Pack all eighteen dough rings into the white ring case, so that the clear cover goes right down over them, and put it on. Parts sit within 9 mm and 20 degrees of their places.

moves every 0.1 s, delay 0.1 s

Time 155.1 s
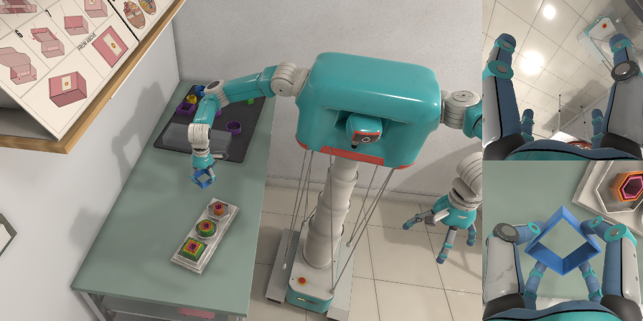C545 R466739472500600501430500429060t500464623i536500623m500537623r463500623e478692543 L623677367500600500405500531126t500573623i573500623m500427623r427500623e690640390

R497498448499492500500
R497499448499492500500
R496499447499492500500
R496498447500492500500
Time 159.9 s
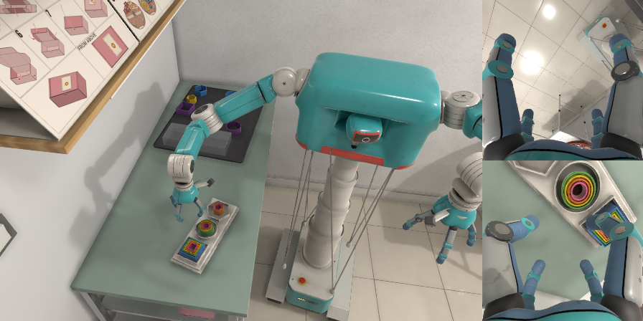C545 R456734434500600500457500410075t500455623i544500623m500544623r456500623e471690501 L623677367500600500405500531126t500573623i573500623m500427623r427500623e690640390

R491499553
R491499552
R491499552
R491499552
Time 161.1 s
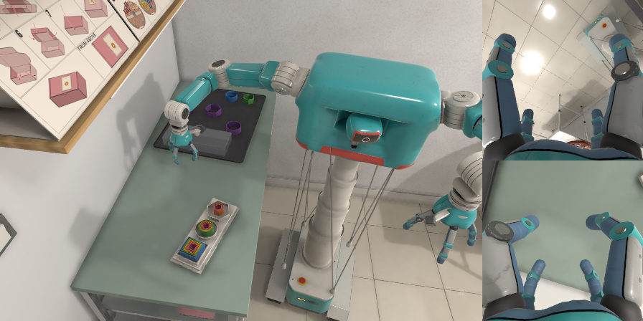C545 R444734502500600500458500409075t500455623i544500623m500544623r456500623e483677562 L624677367501600500405500531126t500573623i573500623m500427623r427500623e690640390

R493499542
R495499531 L500499500
R497499520
R498499510
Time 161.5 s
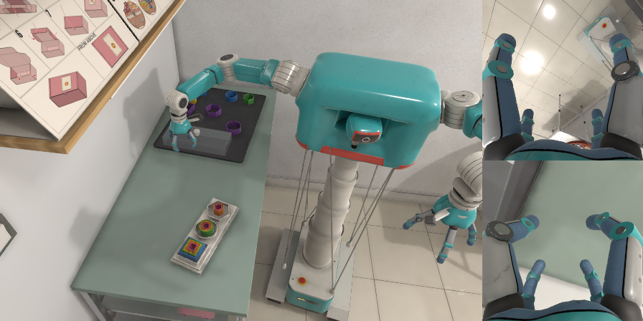C545 R442733518500600500458500409075t500455623i544500623m500544623r456500623e490676571 L624677367500600500405500531126t500573623i573500623m500427623r427500623e690640390

hold
hold
hold
hold
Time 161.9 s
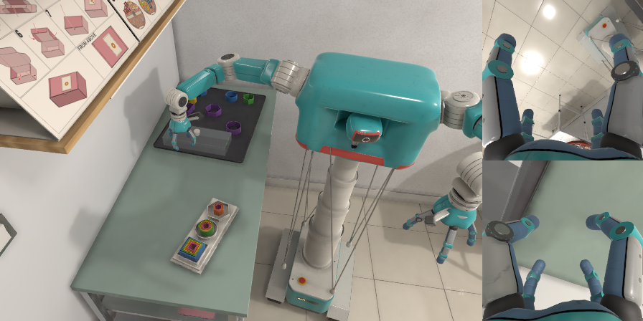C545 R441734520500600500458500409075t500455623i544500623m500544623r456500623e491675572 L623677367500600500405500531126t500573623i573500623m500427623r427500623e690640390

hold
R500499499
hold
hold
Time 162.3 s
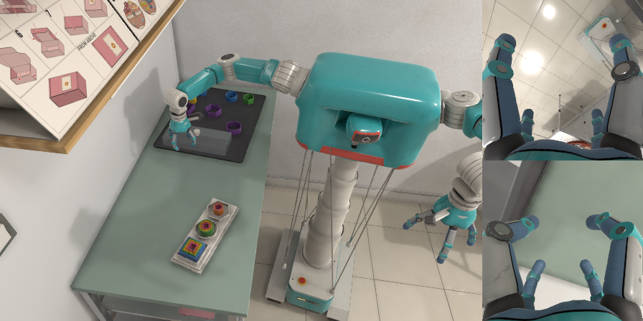C545 R441734519500600500458500409075t500455623i544500623m500544623r456500623e491675572 L623677367500600500405500531126t500573623i573500623m500427623r427500623e690640390

hold
R501499500 B499500504
B497500518
R500499500 L501499501 B494500537
R500499500 L502498502 B491500550
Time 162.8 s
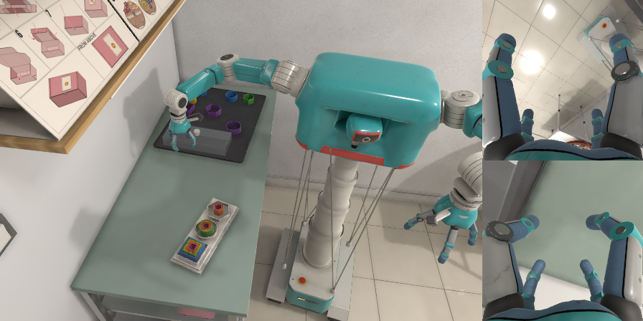C545 R441734517500600500459501409075t500455623i544500623m500544623r456500623e490675570 L626677368501600500404500529126t500573623i573500623m500427623r427500623e692640392

L502499501 B490502553
R500499499 B492503547
B495504535
R500499500 L499499499 B495504518
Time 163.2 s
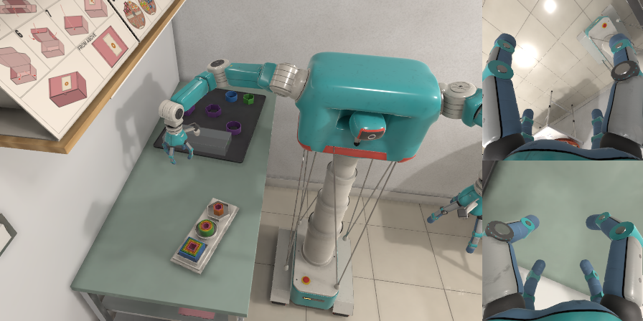C545 R440734498500600500472500404075t500455623i544500623m500544623r456500623e481675557 L643677376500600500401500516126t500573623i573500623m500427623r427500623e706640408

B486505511
R500499504 L499497503 B471505514
B459503526
R501498505 L502496507 B455502533
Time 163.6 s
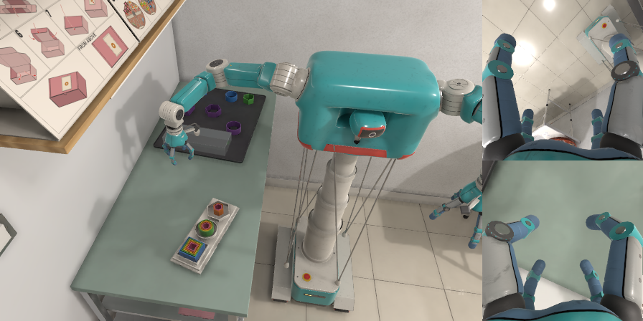C545 R441734501500600501473501404075t500455623i544500623m500544623r456500623e481675563 L645677381501600501401500515126t500573623i573500623m500427623r427500623e708640416

B458502533
B467502531
B483501525
B490501511
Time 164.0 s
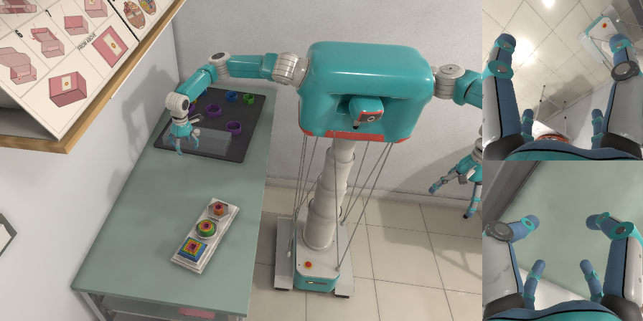C545 R444734513500600500477500403075t500455623i544500623m500544623r456500623e482675574 L654676402500600500401500511126t500573623i573500623m500427623r427500623e714640437

R500499498 L499500496 B484500485
B473501463
R500499510 L499495509 B466499453
B463498447
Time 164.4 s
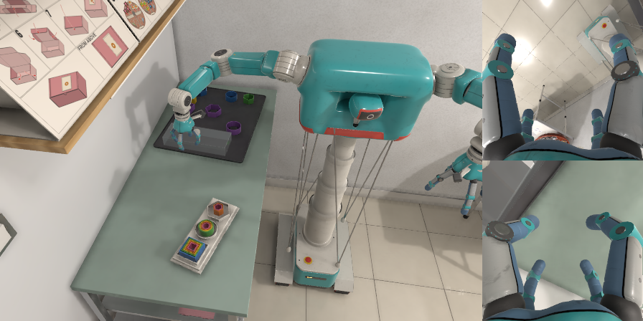C545 R445734526500600501473501404075t500455623i544500623m500544623r456500623e486675587 L650677406500600501401500515126t500573623i573500623m500427623r427500623e712640440

R500499499500501501500 L500500498 B464497439
B470498443
R500499500500500500500 B480498459
R502497498 B491497477
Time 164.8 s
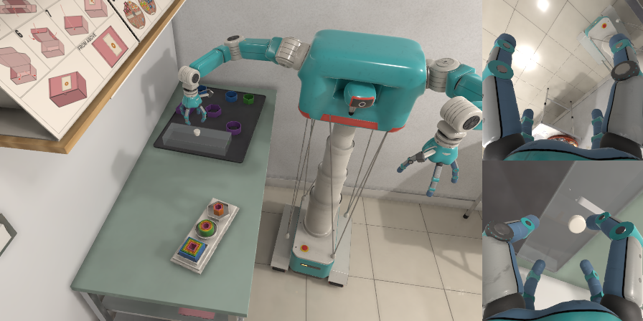C545 R449734567500600500459500409075t500455623i544500623m500544623r456500623e498676620 L635677419501600500404501528126t500573623i573500623m500427623r427500623e701640443

hold
R498500494 L498501495
hold
L503498503
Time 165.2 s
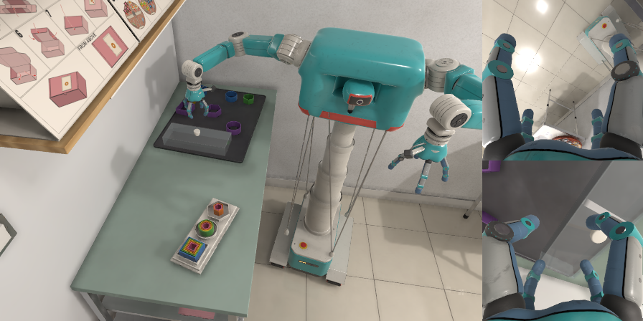C545 R451734574500600500456500410075t500455623i544500623m500544623r456500623e502676627 L630677420501600500405501532126t500573623i573500623m500427623r427500623e698640442

hold
hold
R499499499
hold
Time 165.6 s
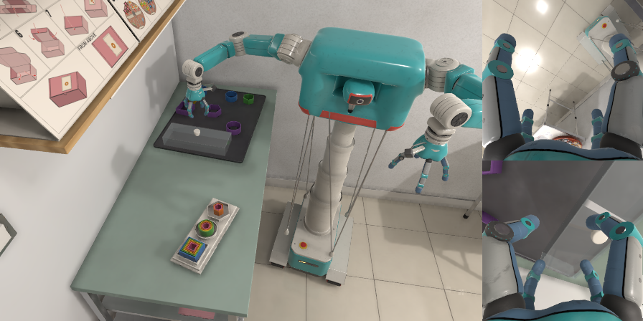C545 R451734575500600500456500410075t500455623i544500623m500544623r456500623e502676627 L631677420500600500405500532126t500573623i573500623m500427623r427500623e698640442

hold
R498500509500502500500t500504500i496500500m500496500r504500500 B500500500
R496502518500505500500t500505500i495500500m500495500r505500500
R494503530500508500500t500505500i495500500m500495500
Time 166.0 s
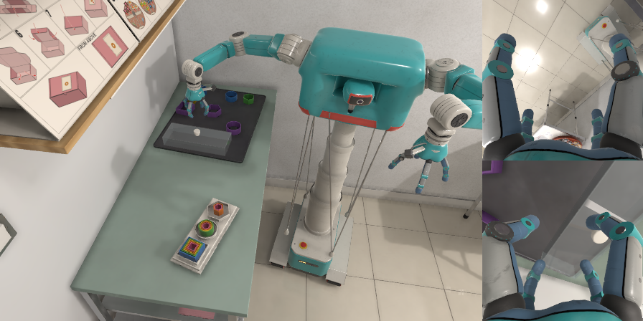C545 R451734576500600500455500411074t500456623i544500623m500544623r457500623e502675627 L631677420500600500405500532126t500573623i573500623m500427623r427500623e698640442

R492504540500510500500t500505500i495500500m500495500r505500500
R490504547500512500500t500501500i499500500m500499500r501500500e516507510
R488505551500513500500t500504499i493500499m500493499r506500499e516513507
R488506552500513500500t500502500i497500500m500498500r502500500e513508506
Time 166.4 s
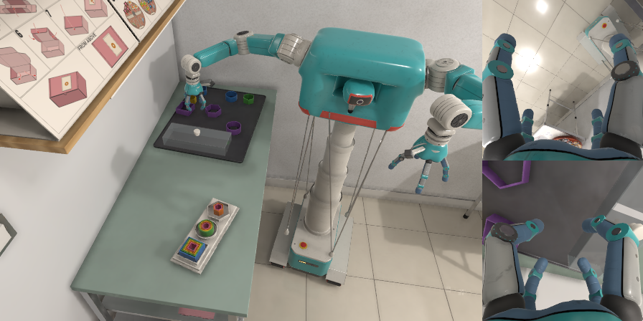C545 R447736592500600500442500418063t500462623i539500623m500538623r462500623e508677632 L631677420500600500405500532126t500573623i573500623m500427623r427500623e698640442

R489505552500513500500t500504500i495500500m500495500r505500500e508502505
R489504552500513500500t500501501i500500501m500501501r500500501
R489504552501514500500
R488504552501514501500t500499500
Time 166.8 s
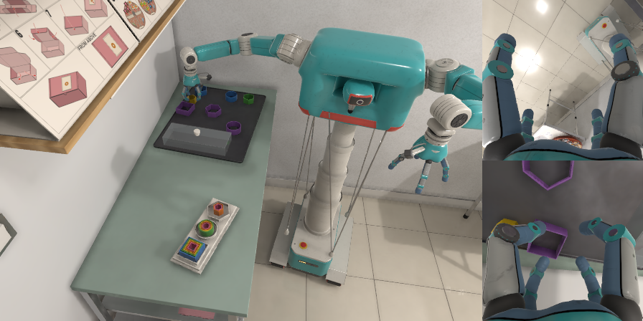C545 R442738615501600499427500432056t500465623i535500623m500535623r465500623e512679634 L631677420500600500405500532126t500573623i573500623m500427623r427500623e698640442

R488505551500513501500
R490511545500511500500
R491517536501509500500
R495518522501506500500
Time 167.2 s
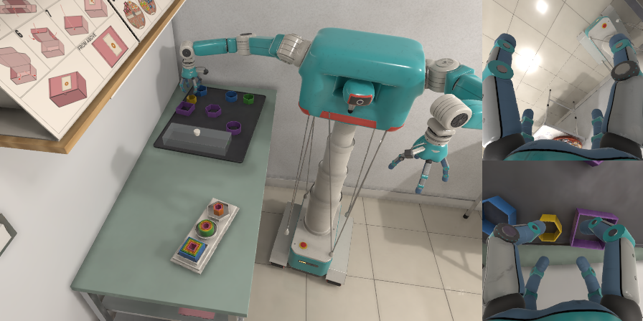C545 R437742637500600499415500447058t500464623i536500623m500536623r464500623e508679631 L631677420500600500405500532126t500573623i573500623m500427623r427500623e698640442

R498515510
R500508504
R500502501
hold
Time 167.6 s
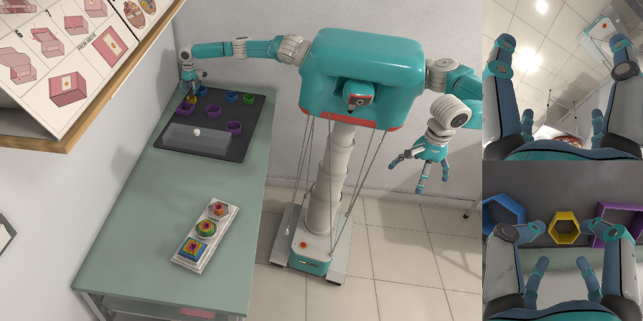C545 R436748643500600500412500452058t500464623i536500623m500536623r464500623e505681627 L631677420500600500405500532126t500573623i573500623m500427623r427500623e698640442

hold
R499505498500501500500
R499512498
R499519498
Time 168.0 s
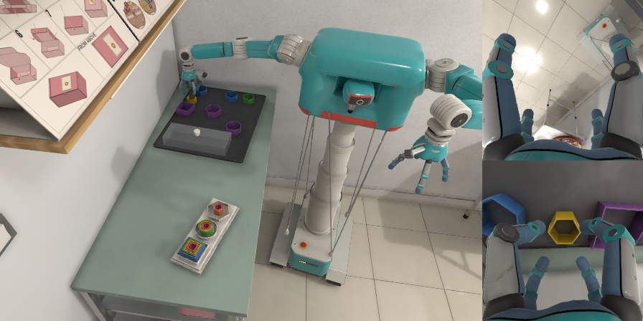C545 R435749643500600500412500452058t500464623i536500623m500536623r464500623e504682627 L631677420500600500405500532126t500573623i573500623m500427623r427500623e698640442

R499523499
R500520500
R500513500
R501506500
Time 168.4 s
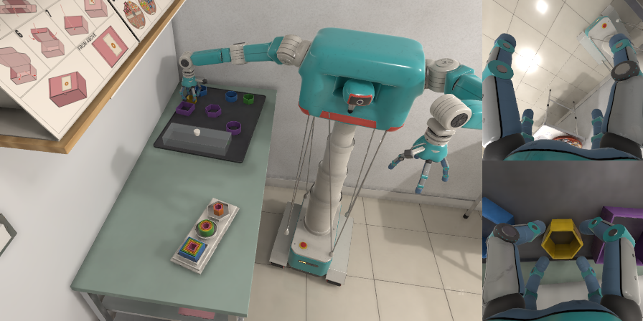C545 R435758642500600500412500453058t500464623i536500623m500536623r464500623e502686622 L631677420500600500405500532126t500573623i573500623m500427623r427500623e698640442

hold
hold
hold
hold
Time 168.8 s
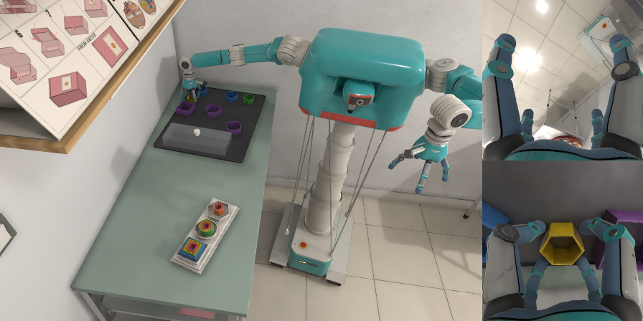C545 R435760642500600500412500452058t500464623i536500623m500536623r464500623e501687621 L631677420500600500405500532126t500573623i573500623m500427623r427500623e698640442

Rt500504500i495500500m500495500r504500500
Rt500511500i489500500m500489500r511500500
Rt500504500i494500499m500494499r506500499
R500500500t500502500i497500500m500497500r502500500
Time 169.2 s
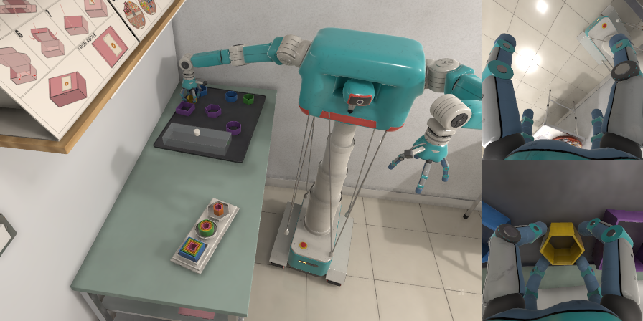C545 R435760642500600500412500452050t500468623i532500624m500532624r468500623e501687621 L631677420500600500405500532126t500573623i573500623m500427623r427500623e698640442

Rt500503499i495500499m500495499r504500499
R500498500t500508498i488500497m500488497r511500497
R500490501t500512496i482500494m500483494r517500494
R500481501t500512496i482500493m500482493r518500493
